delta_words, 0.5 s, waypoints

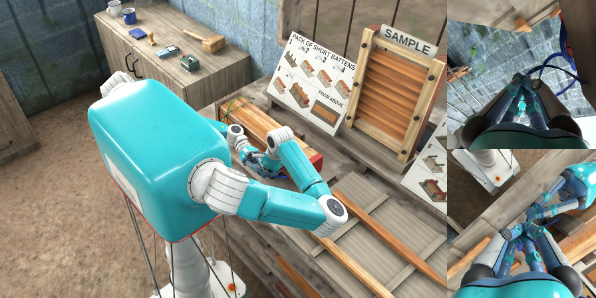R 99 1104 963, -13 97 20, 72 -4 69, 0, tips 0 -4 125, 7 0 125, 0 5 127, -7 0 127. L 83 1153 1000, 50 14 -86, 81 28 52, 0, tips 0 3 124, 7 0 128, 0 -5 127, -7 0 128. Base. Camera 2093, -4 71 70, 100 6 0

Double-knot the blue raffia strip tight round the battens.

R right 0 tipaway 0 open 28t500483499i511500498m500515496r487500496 L away 1 tipaway 0t500483489i468500481m500529482r530500482
